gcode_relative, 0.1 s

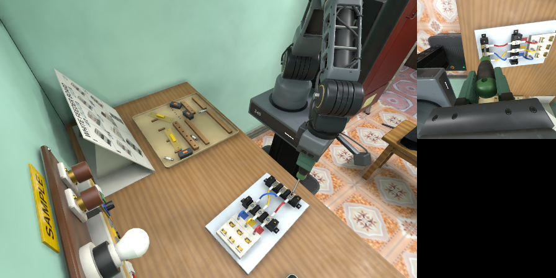R 362 291 1015, 3 2 -100, 98 18 4, 31. Base. Camera 796 447 1484, -41 -56 -72, -81 58 0

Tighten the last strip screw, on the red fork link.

G91 G1 X0.0 Y0.1 Z0.0 A0.0 B0.0 C-12.1 S21.7
